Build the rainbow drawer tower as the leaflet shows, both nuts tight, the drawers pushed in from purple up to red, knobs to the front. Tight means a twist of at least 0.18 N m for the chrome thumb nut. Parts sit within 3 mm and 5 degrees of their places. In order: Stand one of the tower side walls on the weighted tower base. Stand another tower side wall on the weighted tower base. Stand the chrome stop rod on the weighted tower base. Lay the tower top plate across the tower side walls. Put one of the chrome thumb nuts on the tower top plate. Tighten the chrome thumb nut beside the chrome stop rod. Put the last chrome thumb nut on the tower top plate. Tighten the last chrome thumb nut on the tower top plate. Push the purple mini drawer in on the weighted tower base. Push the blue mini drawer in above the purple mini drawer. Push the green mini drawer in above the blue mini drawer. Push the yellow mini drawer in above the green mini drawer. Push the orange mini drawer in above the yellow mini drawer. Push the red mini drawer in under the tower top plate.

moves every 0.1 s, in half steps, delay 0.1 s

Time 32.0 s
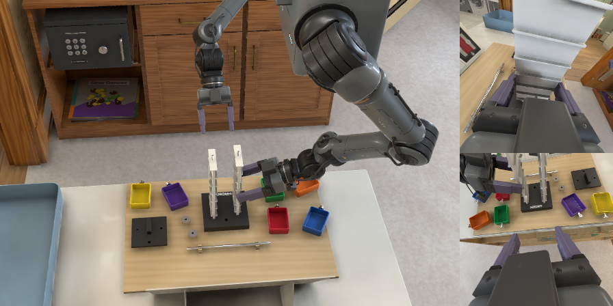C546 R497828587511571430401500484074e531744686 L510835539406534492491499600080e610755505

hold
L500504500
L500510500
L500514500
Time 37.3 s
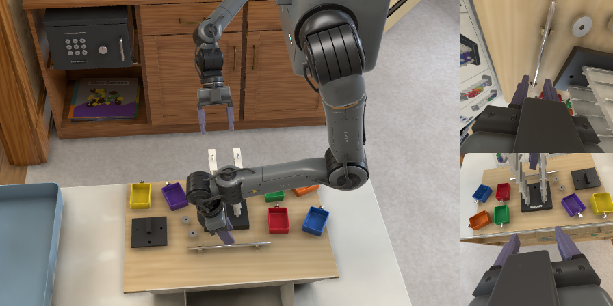C546 R497828587511571430401500484074e531744686 L505848506534594503491500600032e574773502

L498560499
L498558501
L498540501
L501520498
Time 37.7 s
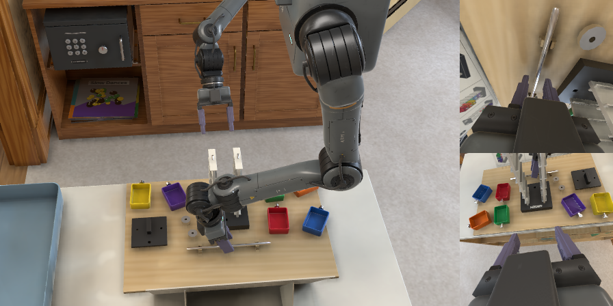C546 R496828587511571430401500484074e531744686 L505859506534594503491500600032e571774503

L501506498
hold
L498500501498502501468
hold
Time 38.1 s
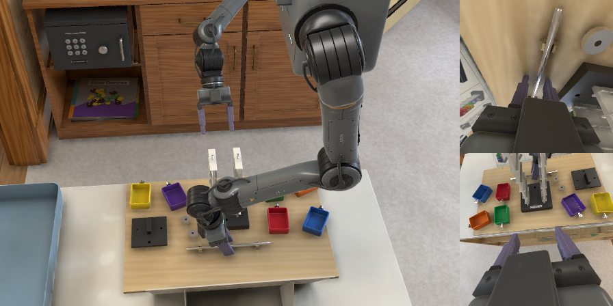C546 R497828587511571430401500484074e531744686 L505861506534594503491500600032e570774503

L500500500500500500500
hold
hold
hold
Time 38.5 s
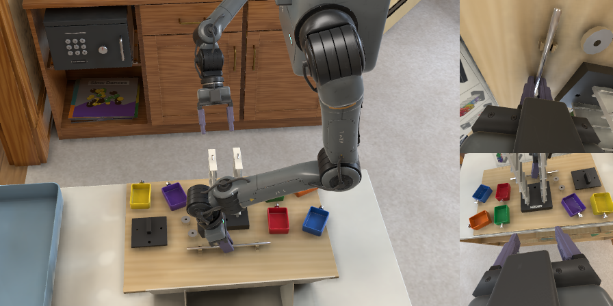C546 R497828587511571430401500484074e531744686 L505861506534594503491500600007e570774502

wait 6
L499498498
hold
hold
L501452498
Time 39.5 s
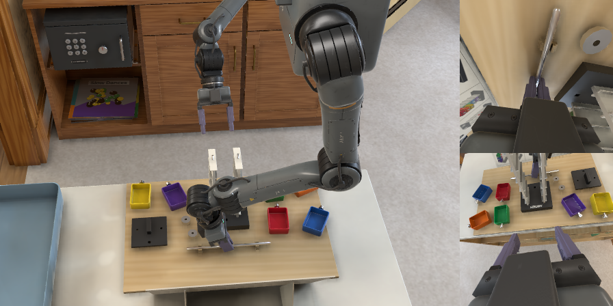C546 R497828587511571430401500484074e531744686 L505861506534594503491500600007e570774502

L501412498501502502500
L502428499501508512500
L499462502504516524500
L497478503506520529500
